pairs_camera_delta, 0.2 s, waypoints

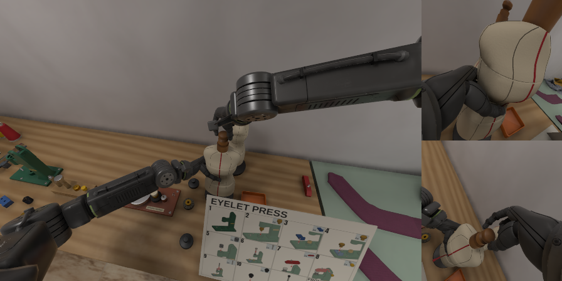R 35 -18 486, 1 67 74, -33 -69 64, 9, tips -1 23 104, 28 51 105, 5 38 58, -9 35 51, -18 34 46. L 34 110 619, 86 48 19, -24 70 -67, 58, tips 12 -6 105, 18 -80 107, 3 -73 105, -11 -75 102, -23 -76 91. Base. Camera 709, 0 -69 -73

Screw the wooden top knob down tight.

R: position x=+0 y=+0 z=+0 grip=-9 thumb thumb_x=+9 thumb_y=+10 thumb_z=-1 index index_x=-6 index_y=-11 index_z=-3 middle middle_x=+0 middle_y=+0 middle_z=+0 ring ring_x=+0 ring_y=+0 ring_z=+1 little little_x=+0 little_y=+0 little_z=+0 | L: position x=+0 y=+0 z=+0 rotation rx=+0.1 ry=-0.2 rz=+0.1 grip=-15 thumb thumb_x=+1 thumb_y=-28 thumb_z=-5 index index_x=+1 index_y=+4 index_z=+0 middle middle_x=+0 middle_y=+9 middle_z=-1 ring ring_x=+0 ring_y=+5 ring_z=+0 little little_x=+0 little_y=+0 little_z=+0 | base forward=+0 left=+0 turn_left=+0.0
